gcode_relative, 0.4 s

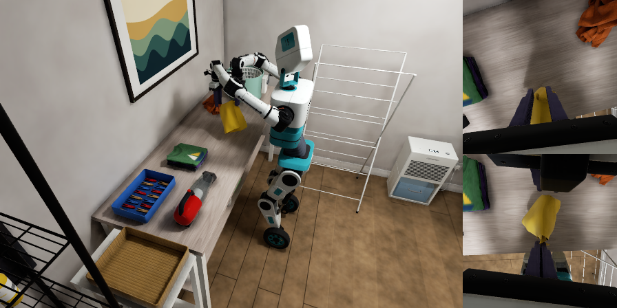R 373 30 269, -1 1 -100, -18 -98 0, 2. L 516 5 229, -2 0 -100, -11 -99 1, 30. Base. Camera -154 1512 1111, 28 -73 -62, -93 -36 0

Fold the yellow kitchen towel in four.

T1 G91 G1 X0.6 Y0.4 Z29.3 A0.0 B0.0 C0.0 S4.2
T2 G91 G1 X0.3 Y0.1 Z29.7
